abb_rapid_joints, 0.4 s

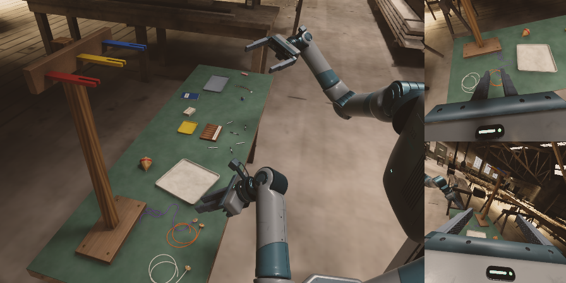R joints 0 55 49 99 122 -79 119, 497 -548 467, 69 72 -7, 70 -64 30, 128. L joints 52 17 -68 117 -165 92 62, 641 -36 188, 71 -21 -67, -26 -96 2, 31. Torso joints 743. Camera 554 590 921, 8 -79 -61, -99 -12 3
T_ROB_R: MoveAbsJ [0.0,54.5,48.5,99.2,122.2,-79.2,118.6], vmax, fine, tool0;
T_ROB_R: g_MoveTo 128.0;
T_ROB_L: MoveAbsJ [52.0,16.8,-67.8,116.9,-164.6,91.7,61.8], vmax, fine, tool0;
T_ROB_L: g_MoveTo 31.2;
Set_torso [743.1];

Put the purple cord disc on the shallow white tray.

T_ROB_R: MoveAbsJ [-0.1,54.5,48.6,99.3,122.2,-79.2,118.7], vmax, fine, tool0;
T_ROB_L: MoveAbsJ [57.9,6.3,-79.8,95.2,-155.0,89.9,76.8], vmax, fine, tool0;
